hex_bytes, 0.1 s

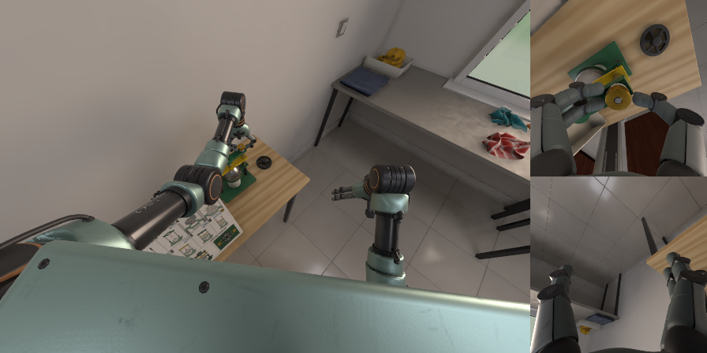R 328 579 276, 14 96 26, -98 11 13, 126, tips 0 -75 146, 12 74 147, -12 74 147. L -107 613 534, 0 100 0, 99 0 16, 34, tips 0 26 129, 12 -26 131, -12 -25 131. Base. Camera 842, 0 85 53, 100 0 0

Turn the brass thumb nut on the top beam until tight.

8008008008008008000008008008008008008008008008008008008007FF7FF566BA4800800800800800800800800800800800800
